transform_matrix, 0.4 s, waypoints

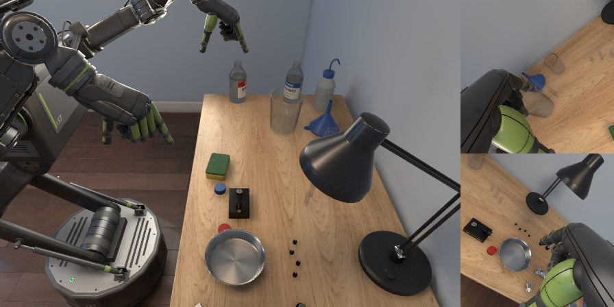R 428 -308 368, 0 0 -100, 100 0 0, 72, tips 15 -12 123, 16 105 124, 6 44 75, -10 40 66, -22 39 60. L 576 63 380, 0 0 -100, -100 0 0, 72, tips 15 12 123, 16 -105 124, 6 -44 77, -10 -40 68, -22 -39 64. Camera 614 -733 728, -2 73 -68, 100 2 -1
right matrix: 0.001 1.000 -0.002 0.428 1.000 -0.001 0.002 -0.308 0.002 -0.002 -1.000 0.368; gripper: 0.072; thumb: 0.015 -0.012 0.123; index: 0.016 0.105 0.124; middle: 0.006 0.044 0.075; ring: -0.010 0.040 0.066; little: -0.022 0.039 0.060
left matrix: 0.000 -1.000 -0.002 0.576 -1.000 0.000 0.002 0.063 -0.002 0.002 -1.000 0.380; gripper: 0.072; thumb: 0.015 0.012 0.123; index: 0.016 -0.105 0.124; middle: 0.006 -0.044 0.077; ring: -0.010 -0.040 0.068; little: -0.022 -0.039 0.064

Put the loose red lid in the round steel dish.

right matrix: 0.001 1.000 -0.001 0.448 1.000 -0.001 0.002 -0.308 0.002 -0.001 -1.000 0.328; gripper: 0.049; thumb: 0.015 0.006 0.125; index: 0.015 0.087 0.126; middle: 0.006 0.043 0.075; ring: -0.010 0.040 0.067; little: -0.021 0.039 0.060
left matrix: 0.000 -1.000 -0.002 0.576 -1.000 0.000 0.001 0.062 -0.001 0.002 -1.000 0.380; index: 0.016 -0.106 0.124; middle: 0.007 -0.043 0.075; ring: -0.010 -0.040 0.066; little: -0.021 -0.039 0.062
